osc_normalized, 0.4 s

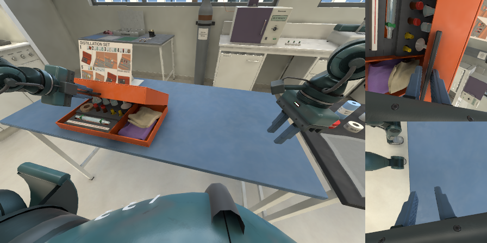R 404 -189 178, -3 14 -99, 97 23 0, 31. L 420 465 211, 75 4 -67, 67 -1 75, 17. Base. Head 14 44. Camera 109 20 459, 70 17 -69, 24 -97 0

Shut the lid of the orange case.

[0.000, 0.000, 0.000, 0.000, 0.000, 0.000, 0.44, -0.133, -0.009, -0.206, -0.019, -0.161, -0.020, 0.70, 0.000, 0.000, 0.000, 0.000, 0.000]
